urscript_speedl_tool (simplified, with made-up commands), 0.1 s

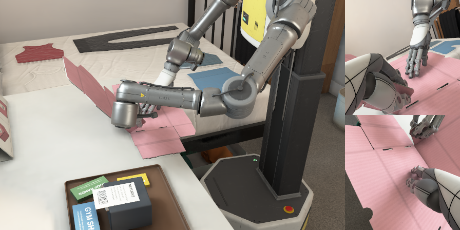R -19 791 1413, 8 99 15, -69 16 -70, 40, tips 30 104 101, 29 155 104, 5 166 110, -19 156 106. L -112 747 1208, 16 90 41, 20 37 -91, 0, tips 18 -44 133, 25 -57 135, 6 -58 135, -11 -61 131. Base. Camera 1578, 0 51 86, 100 -1 0

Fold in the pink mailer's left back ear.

right: speedl(in_tool([0.000, 0.000, 0.000, 0.00, 0.00, 0.00]), a=5)
right: rq_move(194)
right: set_thumb([0.000, 0.000, 0.000])
right: set_index([0.000, 0.000, 0.000])
right: set_middle([0.000, 0.000, 0.000])
right: set_ring([0.000, 0.000, 0.000])
left: speedl(in_tool([0.020, -0.036, 0.028, -0.25, -0.60, -0.34]), a=5)
left: rq_move(255)
left: set_thumb([0.000, 0.000, 0.000])
left: set_index([0.000, 0.000, 0.000])
left: set_middle([0.000, 0.000, 0.000])
left: set_ring([0.000, 0.000, 0.000])
set_base([0.000, 0.000, 0.00])
